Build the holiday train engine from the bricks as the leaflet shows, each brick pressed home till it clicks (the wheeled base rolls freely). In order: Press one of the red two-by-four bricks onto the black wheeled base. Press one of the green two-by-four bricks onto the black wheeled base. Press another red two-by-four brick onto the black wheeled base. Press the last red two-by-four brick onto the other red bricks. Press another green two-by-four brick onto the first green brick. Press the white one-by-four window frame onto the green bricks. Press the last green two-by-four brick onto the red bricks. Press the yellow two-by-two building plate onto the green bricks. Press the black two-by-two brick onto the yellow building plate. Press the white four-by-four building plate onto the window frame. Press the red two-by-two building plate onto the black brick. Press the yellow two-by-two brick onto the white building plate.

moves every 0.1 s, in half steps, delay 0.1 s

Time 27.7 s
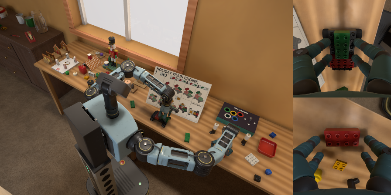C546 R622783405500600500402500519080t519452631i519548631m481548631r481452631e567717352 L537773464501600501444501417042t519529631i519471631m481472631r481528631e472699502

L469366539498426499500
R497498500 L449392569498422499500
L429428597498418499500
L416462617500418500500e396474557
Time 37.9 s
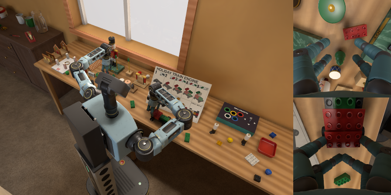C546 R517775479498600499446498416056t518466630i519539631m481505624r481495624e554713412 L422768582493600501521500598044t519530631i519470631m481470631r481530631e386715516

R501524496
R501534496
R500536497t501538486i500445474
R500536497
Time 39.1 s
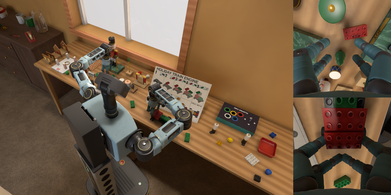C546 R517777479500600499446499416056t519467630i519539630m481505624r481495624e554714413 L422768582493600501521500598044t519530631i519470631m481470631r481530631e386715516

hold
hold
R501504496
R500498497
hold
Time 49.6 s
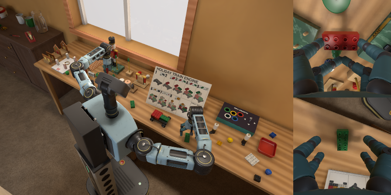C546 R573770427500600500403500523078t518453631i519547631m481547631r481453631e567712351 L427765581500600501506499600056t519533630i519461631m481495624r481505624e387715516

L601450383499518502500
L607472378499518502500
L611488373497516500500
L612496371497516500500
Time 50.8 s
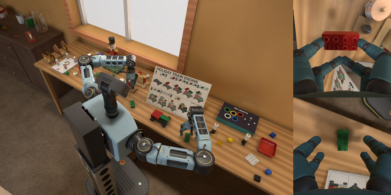C546 R574770427500600500403500523078t518453631i519547631m481547631r481453631e567712351 L479756524499600501533499594056t519533630i519461631m481495624r481505624e401705522

L612500371498516499500
L612500371498518499500
L613502370497518498500
L613504370497518498500
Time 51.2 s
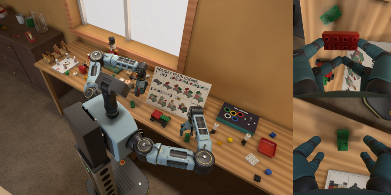C546 R574770427500600500403500523078t518453631i519547631m481547631r481453631e567712351 L497756504499600501541499591056t519533630i519461631m481495624r481505624e421696524

L613510370497516498500e648478460
Re500492503 L610516370497516498500e648486447
L600528380497516498500
L581544403497514498500
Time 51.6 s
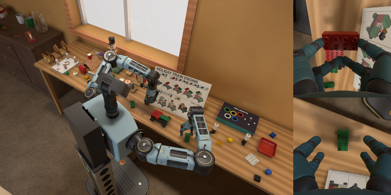C546 R574770427500600500403500523078t518453631i519547631m481547631r481453631e567712351 L516757484499600501549500587056t519533630i519461631m481495624r481505624e445692518

L555546431497510498500
L530534463
hold
L502506494
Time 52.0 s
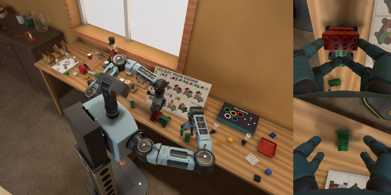C546 R574770427500600500403500523078t518453631i519547631m481547631r481453631e567711351 L525763474499600500554501584056t519533630i519461631m481495624r481505624e459694512

hold
hold
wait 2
R497498500 L496500502
hold
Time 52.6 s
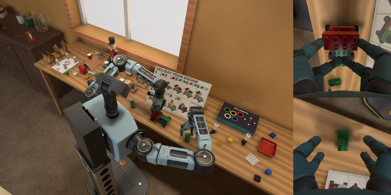C546 R574770427500600500403500523078t518453631i519547631m481547631r481453631e567711351 L525764473500600499554501584056t519533630i519461631m481495624r481505624e460695512

L496500502
hold
hold
L497508500502502501500
L500518500
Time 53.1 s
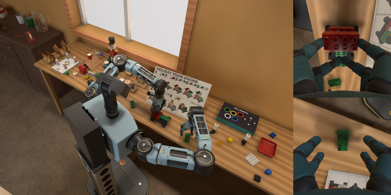C546 R574770427500600500403500523078t518453631i519547631m481547631r481453631e567711351 L525764473500600499554501584056t519533630i519461631m481495624r481505624e460695512

L500526500500502503500
L500530500499502502500
L498526499
L497520500
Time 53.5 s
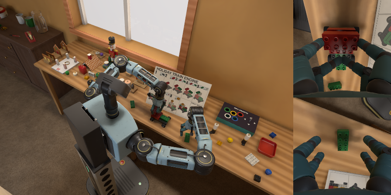C546 R574770427500600500403500523078t518453631i519547631m481547631r481453631e567711351 L525768473498600499555501583056t519533630i519461631m481495624r481505624e461696511

hold
hold
L498502499
hold
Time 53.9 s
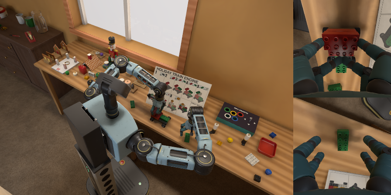C546 R574770427500600500403500523078t518453631i519547631m481547631r481453631e567711351 L525770473498600499555502583056t519533630i519461631m481495624r481505624e461698512

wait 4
L499500502
L499504502
L497512500
L498520499
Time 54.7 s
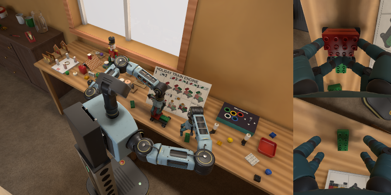C546 R574770427500600500403500523078t518453631i519547631m481547631r481453631e567711351 L525771473498600499555502583056t519533630i519461631m481495624r481505624e462698512

L497528500
L497534500
L497534500
L497526500498498499500
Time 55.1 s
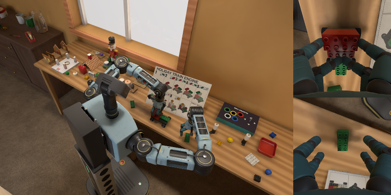C546 R573770427500600500403500523078t518453631i519547631m481547631r481453631e567711351 L525772473498600500555501583056t519533630i519461631m481495624r481505624e462699511

L497518500
L496510499
hold
L496510499
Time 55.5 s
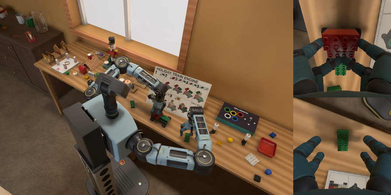C546 R574770427500600500403500523078t518453631i519547631m481547631r481453631e567711351 L526772473498600500555502584056t518533630i519461631m481495624r481505624e463699511

hold
hold
Rt500511500i500488500m500488500r500511500 Lt500480496i500532493m500511494r500489494
Lt500499500i500499500m500501500r500501500
Rt500511500i500488500m500488500r500511500 Lt500502500i500498500m500498500r500502500
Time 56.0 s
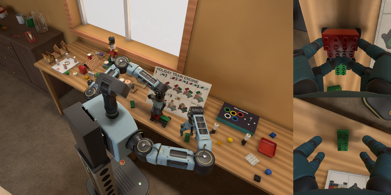C546 R574770427500600500403500523069t518458632i519543631m481543631r481457631e567711351 L526772473498600499555501584057t518534630i519461631m481495624r481506624e462699511

Rt500503500i500495500m500495500r500505500 Lt500504500i500496500m500496500r500504500
Rt500515497i500478496m500478496r500523496 Lt500510500i500490500m500482503r500517503
Rt500504499i500494499m500494499r500506499 Lt500518500i500482499m500466506r500533506
Rt500517496i500476494m500476494r500524494 L497498500t500513501i500488500m500466506r500535506
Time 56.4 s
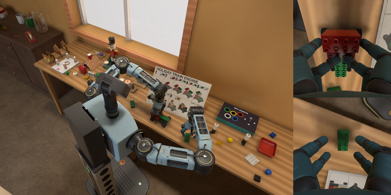C546 R574770427500600500403500523041t518470631i519528630m481528630r481472631e567711351 L525774473498600499555502584071t518541630i519454631m481487626r481515626e462699512

Rt500496501i500507501m500507501r500493501 Lt500503501i500497500m500470504r500531504
Li500506500m500475501r500530501
Lt500496500i500508500m500490500r500511500
Lm500498500r500502500
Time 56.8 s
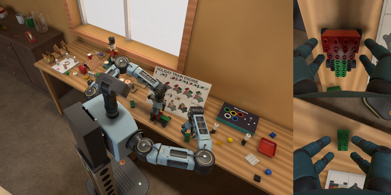C546 R574770427500600500403500523041t518470631i519527630m481527630r481473630e567711351 L525774473499600499555502584084t518548631i519448631m481453631r481548631e462699512

hold
R498512506500502500500 L497496500
R500538520 L497490500
R500560527500504500500 L497488500
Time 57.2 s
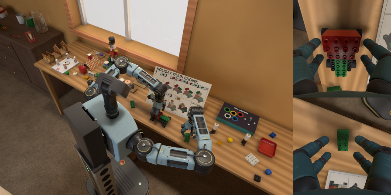C546 R574770427500600500403500523047t518468631i519531631m481531631r481469631e567711351 L525774473499600499555502584078t518547631i519452631m481452631r481548631e462699512

R499568522 L497488500
R499562512 L497484500
R498550503 L498468499
R498534499 L488450509
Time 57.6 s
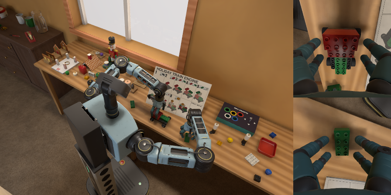C546 R574781431500600500403500525047t518468631i519531631m481531631r481469631e568714355 L525771473499600499555502584078t518547631i519452631m481453631r481547631e462698512

L474432528
L451434556501500498500
L428454584
L417476596e395492545
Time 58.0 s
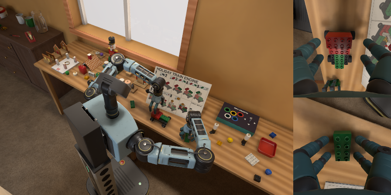C546 R574784431500600500403500525047t518468631i519531631m481531631r481469631e568716355 L521762479500600499555501584078t518547631i519452631m481453631r481547631e456695514

L420492592
L438498571
L462500542502500501500
hold
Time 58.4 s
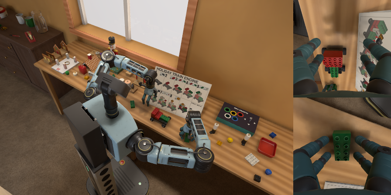C546 R574784431500600500403500525047t518468631i519531631m481531631r481469631e568716355 L511760491500600499555501584078t518547631i519452631m481453631r481547631e440694521

hold
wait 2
R497500500
hold
R497500500
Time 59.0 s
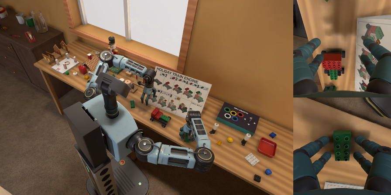C546 R574784431500600500403500525047t518468631i519531631m481531631r481469631e568716355 L509760494500600500555500584078t518547631i519452631m481453631r481547631e438695521

R496498502
hold
hold
hold
hold
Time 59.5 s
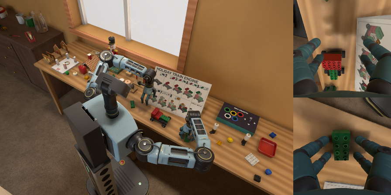C546 R574784431500600500403500525047t518468631i519531631m481531631r481469631e568716356 L509760494500600500555500584078t518547631i519452631m481453631r481547631e438695521

Rt500512500i500488500m500489500r500512500
hold
Rt500512500i500488500m500488500r500512500
Ri500495500r500505500
Rt500506498i500491497m500492498r500509497
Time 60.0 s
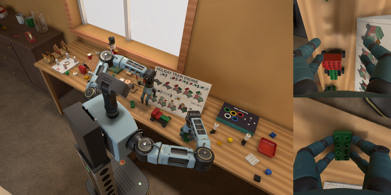C546 R574784431500600500403500525028t518478632i519523631m481523631r481478631e568716356 L509760494500600500555500584078t518547631i519452631m481453631r481547631e438695521

Rt500518492i500472488m500474489r500527488
Rt500529484i500457474m500459475r500542474
Rt500531483i500454469m500455470r500545470
R497488500500496500500r500543471
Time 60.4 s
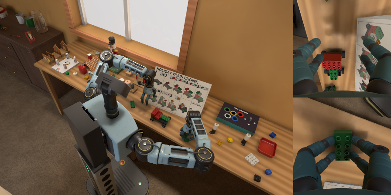C546 R574784431500600500403500525025t518481630i519522631m481521631r481480630e568716356 L509760494500600500555500584078t518547631i519452631m481453631r481547631e438695521

R496468502500490500500i500454468m500455469
R485444514500474500500
R464426533500452500500
R438424554500432500500
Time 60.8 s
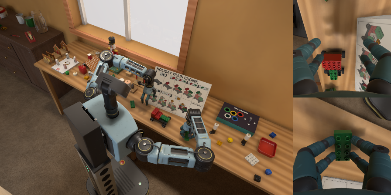C546 R573779432500600500401500517024t518481630i519522631m481521631r481481630e568715356 L509760494500600500555500584078t518547631i519452631m481453631r481547631e438695521

R419434572498418499500
R408450581498414499500e504474590
R402462587500412500500e497474605
R399470590500412500500
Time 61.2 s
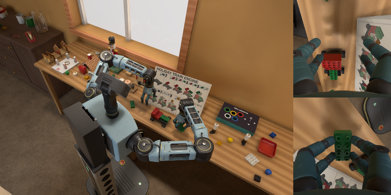C546 R561769444501600500404501473024t518481630i519522631m481521631r481481630e569711366 L509760494500600500555500584078t518547631i519452631m481453631r481547631e438695521

R396474590499412502500
R402476587500416500500
R408478581502422501500
R427482563502438501500
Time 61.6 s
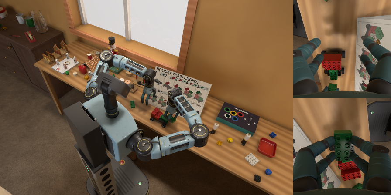C546 R545765458501600499427500432024t518481630i519522631m481521631r481481630e567707383 L509760494500600500555500584078t518547631i519452631m481453631r481547631e438694521

R454490538502462501500
hold
R492498504
hold
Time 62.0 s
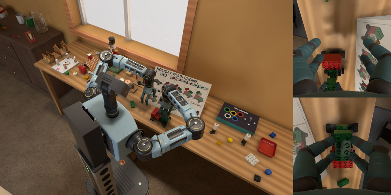C546 R537763465501600499444500417024t518481630i519522631m481521631r481481630e564707393 L508760494500600500555500584078t518547631i519452631m481453631r481547631e438694521

hold
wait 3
R502498497
hold
hold
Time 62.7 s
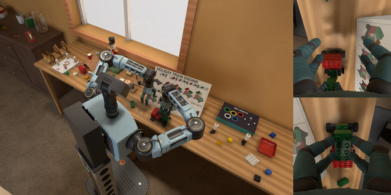C546 R537763465500600500444500417024t518481630i519522631m481521631r481481630e564707393 L508760494500600500555500584078t518547631i519452631m481453631r481547631e438694521

hold
hold
R500510497499498502500t500529485
R498520499498496503500
R500532500498496506500
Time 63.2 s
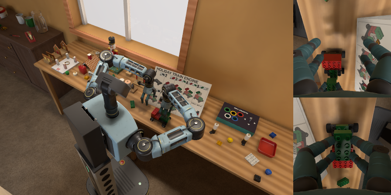C546 R538763465500600500444500417024t518481630i519522631m481521631r481481630e564707393 L508760494500600500555500584078t518547631i519452631m481453631r481547631e438694521

R500536500
R501530498
R500522497
hold
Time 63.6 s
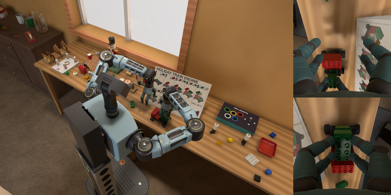C546 R538769465498600499445498416024t518481630i519522631m481521631r481481630e565710393 L508760494500600500555500584078t518547631i519452631m481453631r481547631e438694521

hold
hold
R498500499
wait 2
R498500499
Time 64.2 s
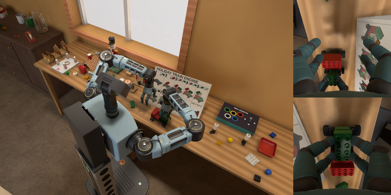C546 R538770465498600499445498416024t518481630i519522631m481521631r481481630e565711393 L508760494500600500555500584078t518547631i519452631m481453631r481547631e438694521

hold
R498502499
R498506499
R498514499
R498522499
R500528497498500499500
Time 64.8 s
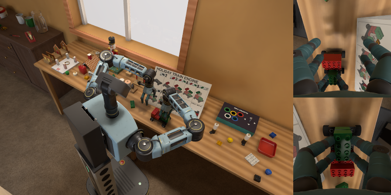C546 R538771465498600499445498416024t518481630i519522631m481521631r481481630e565711394 L508760494500600500555500584078t518547631i519452631m481453631r481547631e438694521

R501536498
R501534498
R501528498t500530484i500455470m500456471r500543471
R501516498
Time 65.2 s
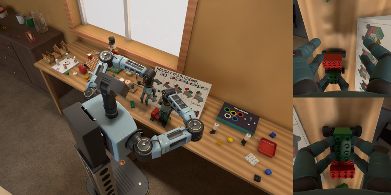C546 R537772465498600499445498416024t518481630i519521631m481521631r481481630e564711394 L508760494500600500555500584078t518547631i519452631m481453631r481547631e438694521

R501504498
R501502498
R500502497 L500498500
hold
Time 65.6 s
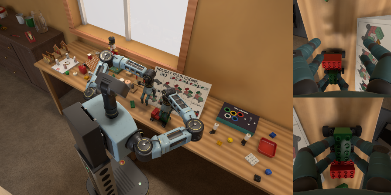C546 R538772465498600498445497416024t518481630i519522631m481521631r481481630e564711394 L508760494500600500555500584078t518547631i519452631m481453631r481547631e438695521

hold
hold
hold
R500502497t500523489i500463480m500464480r500535480 L498468499
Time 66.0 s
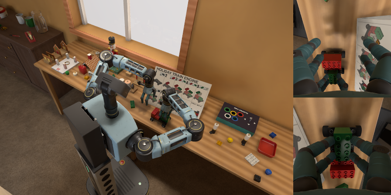C546 R538772465498600498445498416024t518481630i519521631m481521631r481481630e564711394 L508760494500600500555500584078t518547631i519452631m481453631r481547631e438695521

R500500497t500508498i500486496m500487496r500513496 L498436499
R500498497t500499500i500501500m500501500r500499500 L498414499
R498494499t500497500i500503500m500503500r500497500 L500416497
R498478499t500495500i500505500m500505500r500495500 L500440497
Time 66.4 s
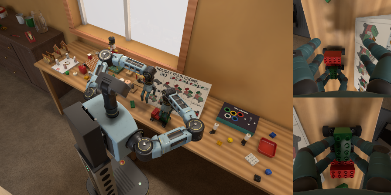C546 R538772465498600498445497416027t518480630i519523631m481522631r481479631e565711394 L508752494500600500555500584078t518547631i519452631m481453631r481547631e437692521

R498458499501496498500t500492500i500507500m500507500r500492500
R500450500499478494500t500492501r500492500 L498486499
R500450503497458490500t500495501i500503500r500495500
R499458504494442488500
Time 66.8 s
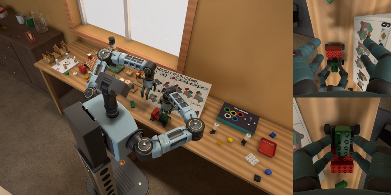C546 R538767465499600498448498415041t518472630i519529631m481529631r481472631e564709394 L508745494500600500555500584078t518547631i519452631m481453631r481547631e436690520

R500462507493434485500
R501466508496432485500
R502466511497432483500
R503466512500432483500
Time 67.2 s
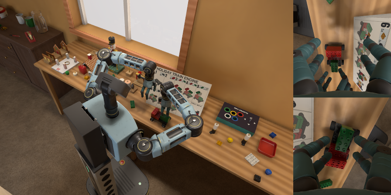C546 R538761466507600496479498402044t518470631i519530631m481530631r481470631e562706397 L508745494500600500555500584078t518547631i519452631m481453631r481547631e436690520

R503468512500432483500
R503468512502430484500
R505468511505430484500
R506470512506432485500e501478486
